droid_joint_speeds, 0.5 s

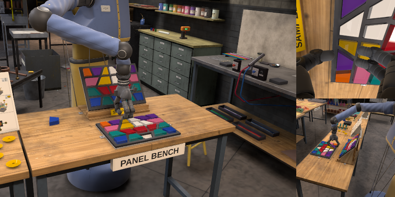R joints 75 50 -96 94 -73 -12 143, 756 -360 50, 2 -1 -100, 98 -17 3, 46, tips 0 -36 159, 15 34 160, -15 33 161. Torso joints 895. Base. Camera 1918 -1290 693, -68 65 -34, 68 74 6

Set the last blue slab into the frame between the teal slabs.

[0.01, 0.43, -0.05, 0.29, 0.06, 0.00, -1.00, 0.70, 0.000, 0.003, 0.000, 0.000, 0.000, 0.000, 0.000, 0.000, 0.000, 0.000, 0.000, 0.000, 0.000]
